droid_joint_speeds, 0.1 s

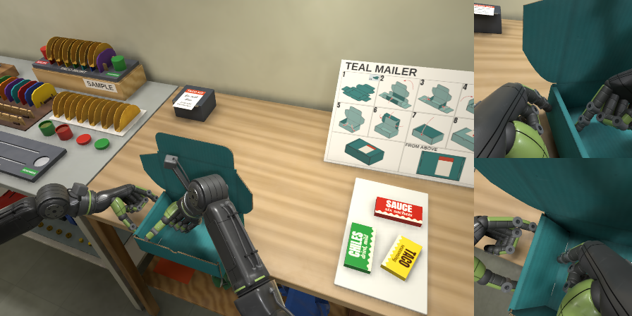R joints 45 14 -45 90 63 -84 69, 446 62 902, -54 61 -57, 79 13 -60, 72, tips 15 -12 123, 15 108 123, 6 44 74, -10 41 66, -22 39 59. L joints 24 49 -38 111 57 -40 54, 479 123 887, 0 -72 -69, -100 1 -1, 56, tips 14 2 125, 14 -94 125, 6 -43 74, -10 -40 66, -22 -40 59. Torso joints 424. Base. Camera 96 -328 1580, 65 31 -69, 36 -93 -7

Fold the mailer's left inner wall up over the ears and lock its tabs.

[0.05, -0.19, -0.04, -0.16, -0.05, 0.04, 0.09, 0.25, 0.000, 0.000, 0.000, 0.010, -0.007, 0.002, 0.000, 0.000, 0.000, 0.000, 0.000, 0.000, 0.000, 0.000, 0.000, 0.01, -0.04, 0.00, 0.00, -0.06, -0.02, 0.05, 0.51, 0.003, -0.064, 0.005, 0.003, 0.078, 0.004, 0.005, 0.000, -0.009, 0.006, -0.001, -0.015, 0.000, 0.000, 0.000, 0.000, 0.000, 0.000, 0.00]
